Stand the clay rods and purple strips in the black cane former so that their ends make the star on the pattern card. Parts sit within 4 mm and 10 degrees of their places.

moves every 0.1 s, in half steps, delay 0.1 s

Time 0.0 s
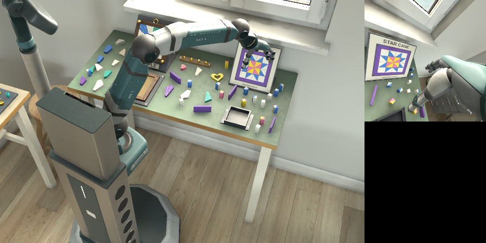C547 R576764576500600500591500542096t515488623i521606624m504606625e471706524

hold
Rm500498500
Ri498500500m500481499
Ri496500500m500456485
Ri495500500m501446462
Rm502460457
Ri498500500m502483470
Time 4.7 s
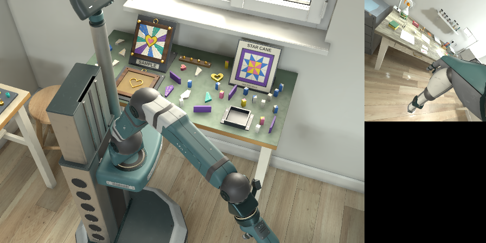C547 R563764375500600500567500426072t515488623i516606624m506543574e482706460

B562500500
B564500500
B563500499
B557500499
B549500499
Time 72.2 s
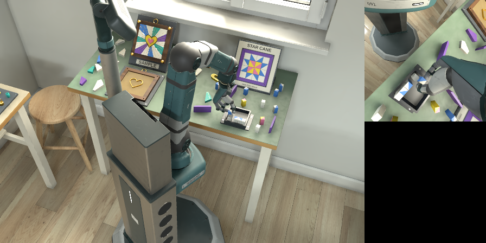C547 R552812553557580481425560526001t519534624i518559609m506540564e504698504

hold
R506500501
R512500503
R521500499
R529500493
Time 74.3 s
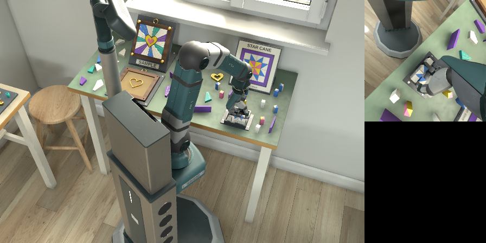C547 R566815549557580481425560526003t521531624i518558608m506540564e510700507

Rt500492501i500501500
Rt498495500
Rt497496500
Rt497495500
Rt497494500
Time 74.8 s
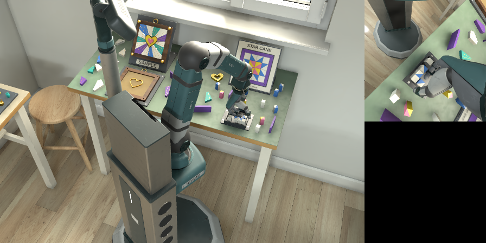C547 R566815549557580481425560526014t519521625i518559609m506540564e510700507

Rt497494500
Rt498494500
Rt499494500
Rt499494499
Rt499495499
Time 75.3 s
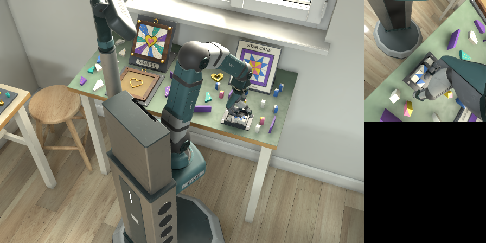C547 R566815549557580481425560526023t516512625i518559609m506540564e510700507

R500496500t499495499
R498490500t499495500
R498476501
R498464501
R498464500
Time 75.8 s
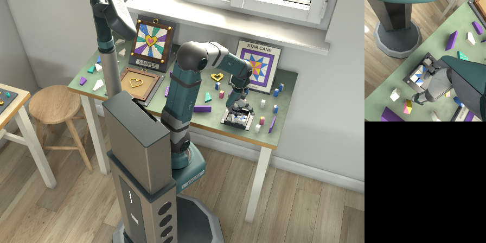C547 R566811549557580481425560526029t515505625i518559609m506540564e508699505

R498472500
R500484500t500499500
Rt500498500
hold
Rt500498500
Rt500498500
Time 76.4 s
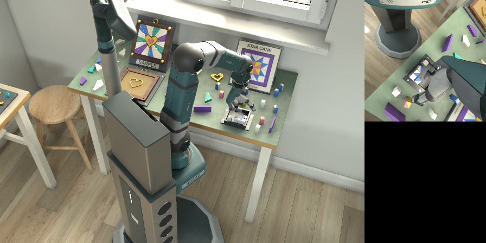C547 R566807549557580481425560526034t515501625i518559609m506540564e506698503

hold
Rt500498500
Rt501498500
Rt501502498i500498499m501503510
R497500505500494500500t500508492
R491500512500486500500t499512487
R484500525500474500500t500514484i500499500
R477500536500464500500t501512489
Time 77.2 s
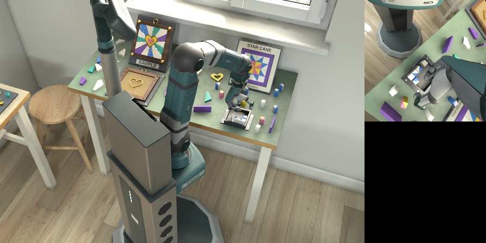C547 R564807551558580485423560521024t516511615i518557608m507543574e506698504

R471502544500456500500t501510494
R467502550500448500500t501510498
R467502552500446500500t501513500
R467502552500446500500t501512500
R467502550500446500500t500504499i500498499
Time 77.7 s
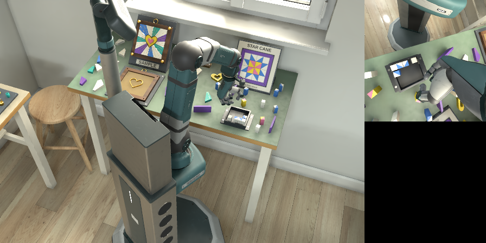C547 R556807566559580513422560483003t517532607i518557608m507543574e505699507

R467502550500444500500t500502497i501493497m500500498
R467500552500444500500t500502500i500500501m499500500
R469500552500446500500i500502501
R470504546500448500500t500503501
R475506543500452500500t501502498i501497498m500500499
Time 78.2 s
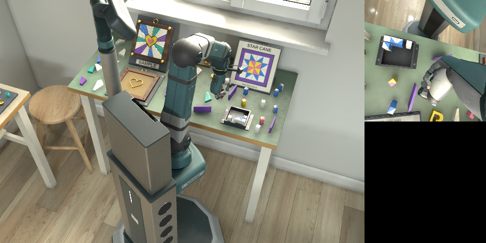C547 R547808580546580539440560448000t517536606i519556608m506543574e505700512

R481508535500464500500t500502500i499501500m500500501
R486510523500476500500m500500501
R493510513500486500500t500500501i499502501
R497508503
R500504500
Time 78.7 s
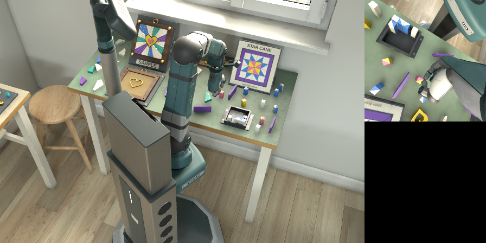C547 R544810586536580547451560436000t517537606i518557608m506543575e505701515

hold
hold
Rt500500508m500499492
hold
Rt500498508m499498493
Rt499492507m499498496
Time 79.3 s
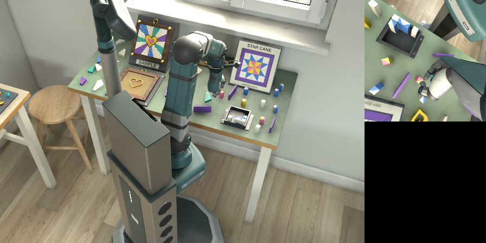C547 R544810586537580548451560436000t518536614i518557608m506542567e505701515

Rt499492506
Rt499493505
Rt499496503
Rt499497502
Rt499498502
Rt499498502
Rt500498501
Rt500498501
R500502500t501499500
R500508500t501499500
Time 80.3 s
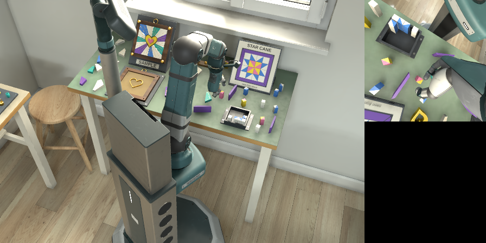C547 R544810586537580548451560437010t515524624i518557608m505540564e505701515

R500516500
R500526500
R500532500
R502526500
R503518503
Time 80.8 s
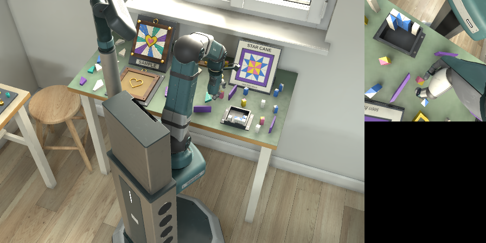C547 R544816586537580547451560436011t516523624i518557608m505540564e507702519

hold
R501504502
hold
hold
hold
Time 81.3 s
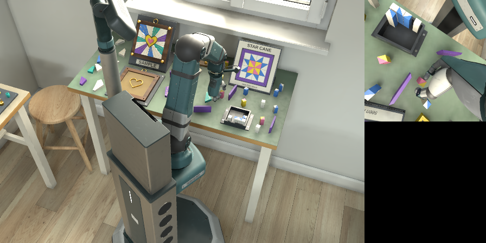C547 R544818587537580548451560437011t516523624i518557608m505540564e508702520

hold
Rt500507500
hold
Rt500507499
Rt501507499
Rt501507499
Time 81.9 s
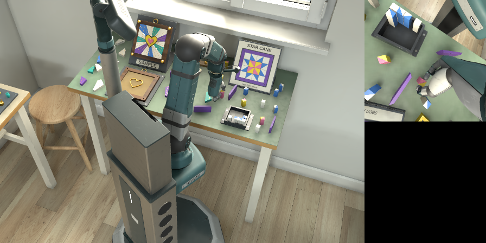C547 R544818587537580548451560437004t517530623i518557608m505540564e508702520

Rt502507499
Rt502507499
Rt502507499
hold
hold
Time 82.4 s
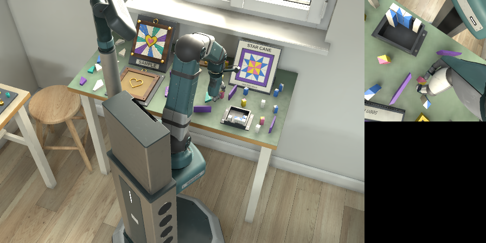C547 R544818587537580548451560437002t518532624i518558608m505540564e508702520

R500498500
R500492500
R500476500
R500460498
R502448492502508500500
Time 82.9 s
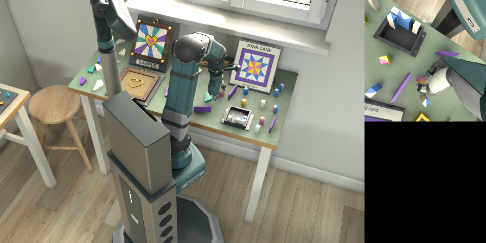C547 R544814587537580548451560436001t519534624i518559609m505540564e507702519

R504446484500520500500
R508456469500542500500
R513470454500562500500
R518486436500582500500
R520496427500594500500
